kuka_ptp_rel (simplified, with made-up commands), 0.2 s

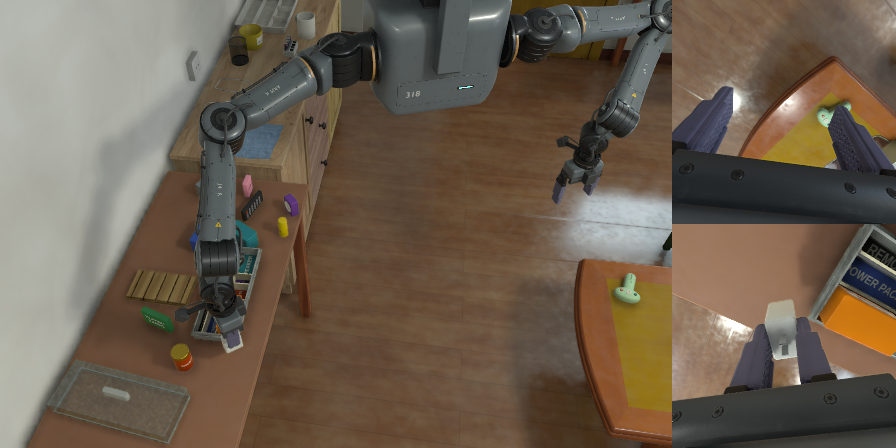R joints 88 63 -115 63 -66 11 -16, 478 -595 769, 0 -1 -100, -95 -31 0, 26. L joints 63 97 -106 136 -56 -27 129, 187 399 746, 0 0 -100, -14 99 0, 94. Torso joints 580. Base. Camera 1256 -470 1974, -66 11 -74, 19 98 -2

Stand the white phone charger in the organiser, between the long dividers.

R: PTP_REL {A1 5.98, A2 7.40, A3 -2.10, A4 9.93, A5 -2.51, A6 -2.99, A7 -10.02}
R: GRIP(22.4)
L: PTP_REL {A1 0.06, A2 0.23, A3 0.08, A4 0.17, A5 -0.18, A6 0.07, A7 0.01}
SET_torso({t1 -1.0})
